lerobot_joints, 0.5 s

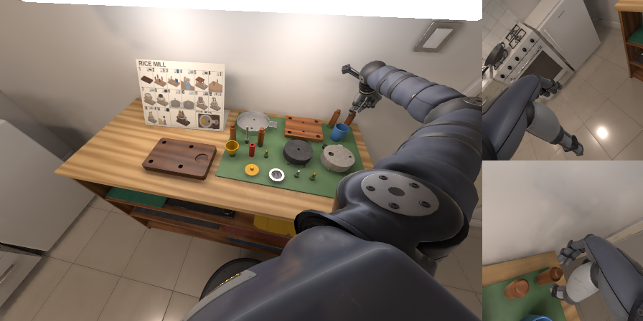R joints 70 90 -78 60 60 -67 70, 355 -836 118, 1 0 -100, -2 -100 0, 40, tips 15 19 124, 24 75 125, 6 74 125, -10 40 66, -21 39 60. L joints 63 130 -66 136 76 -52 49, 300 500 200, 0 0 -100, -88 -48 0, 96, tips 15 12 123, 21 -106 124, 4 -106 125, -13 -107 122, -28 -104 102. Torso joints 710. Base. Head -34 52. Camera 113 -42 555, 52 -35 -78, -56 -83 0
{"right_j1.pos": 70.3, "right_j2.pos": 90.4, "right_j3.pos": -78.4, "right_j4.pos": 59.6, "right_j5.pos": 59.7, "right_j6.pos": -66.6, "right_j7.pos": 69.8, "right_grip.pos": 42, "right_thumb_x.pos": 15.1, "right_thumb_y.pos": 18.9, "right_thumb_z.pos": 124.2, "right_index_x.pos": 23.6, "right_index_y.pos": 74.6, "right_index_z.pos": 125.5, "right_middle_x.pos": 6.0, "right_middle_y.pos": 73.9, "right_middle_z.pos": 125.4, "right_ring_x.pos": -9.9, "right_ring_y.pos": 40.1, "right_ring_z.pos": 66.4, "right_little_x.pos": -21.2, "right_little_y.pos": 38.9, "right_little_z.pos": 59.7, "left_j1.pos": 63.0, "left_j2.pos": 130.3, "left_j3.pos": -66.2, "left_j4.pos": 136.4, "left_j5.pos": 76.3, "left_j6.pos": -51.9, "left_j7.pos": 49.2, "left_grip.pos": 100, "left_thumb_x.pos": 15.1, "left_thumb_y.pos": 12.0, "left_thumb_z.pos": 123.1, "left_index_x.pos": 21.1, "left_index_y.pos": -105.7, "left_index_z.pos": 124.2, "left_middle_x.pos": 4.0, "left_middle_y.pos": -106.2, "left_middle_z.pos": 125.3, "left_ring_x.pos": -12.5, "left_ring_y.pos": -106.9, "left_ring_z.pos": 121.5, "left_little_x.pos": -28.1, "left_little_y.pos": -104.4, "left_little_z.pos": 102.2, "t1.pos": 710.1, "forward.pos": 0.0, "left.pos": 0.0, "turn_left.pos": 0.0, "pan.pos": -33.7, "tilt.pos": 51.6}

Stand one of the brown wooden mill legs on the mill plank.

{"right_j1.pos": 66.4, "right_j2.pos": 89.1, "right_j3.pos": -81.1, "right_j4.pos": 58.2, "right_j5.pos": 61.6, "right_j6.pos": -61.4, "right_j7.pos": 72.7, "right_grip.pos": 42, "right_thumb_x.pos": 15.3, "right_thumb_y.pos": 18.6, "right_thumb_z.pos": 124.3, "right_index_x.pos": 23.7, "right_index_y.pos": 73.8, "right_index_z.pos": 125.6, "right_middle_x.pos": 6.0, "right_middle_y.pos": 74.1, "right_middle_z.pos": 125.4, "right_ring_x.pos": -10.0, "right_ring_y.pos": 39.9, "right_ring_z.pos": 66.5, "right_little_x.pos": -20.5, "right_little_y.pos": 38.9, "right_little_z.pos": 59.7, "left_j1.pos": 63.0, "left_j2.pos": 130.3, "left_j3.pos": -66.2, "left_j4.pos": 136.4, "left_j5.pos": 76.3, "left_j6.pos": -51.9, "left_j7.pos": 49.2, "left_grip.pos": 100, "left_thumb_x.pos": 15.1, "left_thumb_y.pos": 12.0, "left_thumb_z.pos": 123.1, "left_index_x.pos": 21.1, "left_index_y.pos": -105.7, "left_index_z.pos": 124.2, "left_middle_x.pos": 4.0, "left_middle_y.pos": -106.2, "left_middle_z.pos": 125.3, "left_ring_x.pos": -12.5, "left_ring_y.pos": -106.9, "left_ring_z.pos": 121.5, "left_little_x.pos": -28.1, "left_little_y.pos": -104.4, "left_little_z.pos": 102.2, "t1.pos": 710.2, "forward.pos": 0.0, "left.pos": 0.0, "turn_left.pos": 0.0, "pan.pos": -33.7, "tilt.pos": 51.5}
